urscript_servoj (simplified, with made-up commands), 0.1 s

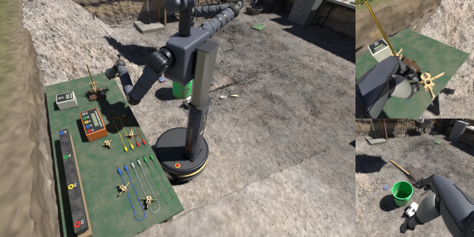R joints 49 119 -48 136 61 -73 127, 371 -520 1153, 45 3 -89, 9 -100 1, 96, tips 15 -12 123, 21 106 124, 4 106 125, -13 107 122, -28 104 102. L joints 26 16 -30 95 0 -75 78, 628 140 895, 26 -34 -90, -79 -61 0, 0, tips 16 -40 123, 17 -56 124, 7 -45 63, -10 -43 56, -22 -42 51. Torso joints 760. Base. Camera -541 973 1831, 37 -59 -72, -83 -56 4
right: servoj([0.8512, 2.0848, -0.8347, 2.3652, 1.0651, -1.2729, 2.2209])
right: rq_move(0)
right: set_thumb([0.015, -0.012, 0.123])
right: set_index([0.021, 0.106, 0.124])
right: set_middle([0.004, 0.106, 0.125])
right: set_ring([-0.013, 0.107, 0.122])
right: set_little([-0.028, 0.104, 0.102])
left: servoj([0.4566, 0.2770, -0.5262, 1.6530, -0.0022, -1.3009, 1.3557])
left: rq_move(255)
left: set_thumb([0.016, -0.040, 0.123])
left: set_index([0.017, -0.056, 0.124])
left: set_middle([0.007, -0.045, 0.063])
left: set_ring([-0.010, -0.043, 0.056])
left: set_little([-0.022, -0.042, 0.051])
set_torso([0.760])
set_base([0.000, 0.000, 0.0000])

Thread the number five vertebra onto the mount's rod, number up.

right: servoj([0.8613, 2.1027, -0.8451, 2.3750, 1.0680, -1.2609, 2.2215])
left: servoj([0.4496, 0.2807, -0.5257, 1.6706, -0.0055, -1.3071, 1.3585])
left: set_thumb([0.017, -0.051, 0.119])
left: set_index([0.018, -0.045, 0.120])
left: set_ring([-0.010, -0.043, 0.055])
set_base([0.009, 0.000, 0.0001])
